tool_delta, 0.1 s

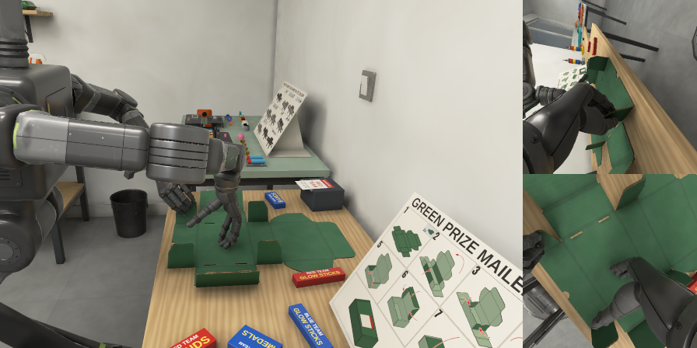R -120 494 864, -59 77 -26, 65 64 42, 96, tips 15 -13 123, 21 104 125, 4 101 126, -12 102 123, -28 104 102. L -211 498 1000, 59 81 3, -13 5 99, 2, tips 15 -36 125, 21 -54 125, 4 -52 125, -12 -51 122, -27 -53 109. Base. Camera 1325, 1 35 94, 100 -4 0

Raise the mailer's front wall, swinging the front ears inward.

R499503510504501499500t500500500i500508497m499518497r500516495l500500501 L497500500500500500498t501487496i500504498m500504499r500504499l500503500 B500500500
